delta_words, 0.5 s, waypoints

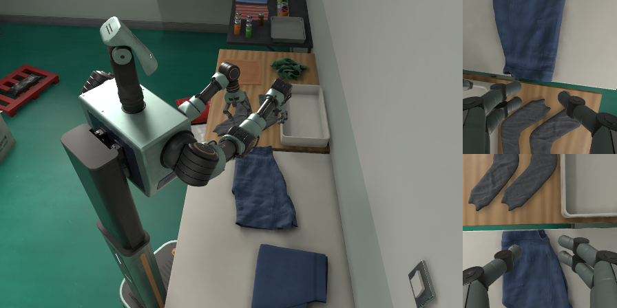R 201 1095 1200, -3 96 28, 100 5 -5, 48, tips 0 -33 145, 12 32 146, -12 32 146. L 47 1093 1210, 20 97 -15, -98 20 3, 48, tips 0 33 145, 12 -32 146, -12 -32 147. Base. Camera 1336, 1 74 67, 100 -1 0

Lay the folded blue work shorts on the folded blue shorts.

R down 123 open 1t500500500i500500500m500500500 L down 124 tipaway 0t500500500i500500500m500500500 B500500500
